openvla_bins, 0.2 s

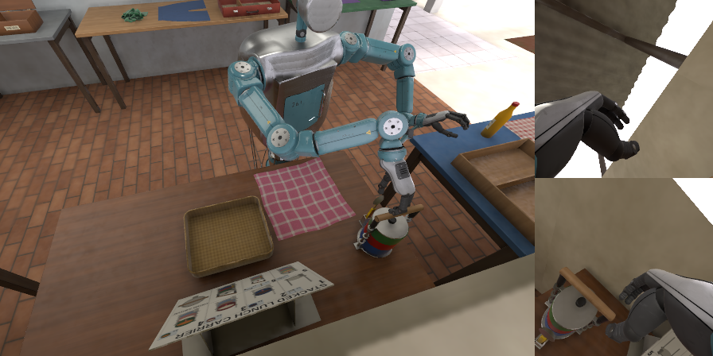R 350 63 689, -2 62 79, 31 75 -58, 49, tips 15 14 124, 21 77 125, 4 79 125. L 785 -193 974, 68 67 -30, -15 53 83, 34, tips 15 -22 124, 22 -71 125, 4 -71 125. Base. Camera 1664, 1 -62 -79

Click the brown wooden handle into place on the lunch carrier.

157 132 132 129 131 132 108 128 130 128 128 126 128 128 126 128 128 128 128 128 128 128 89 128 128 128 128 128 128 128 128 128 128 128 128
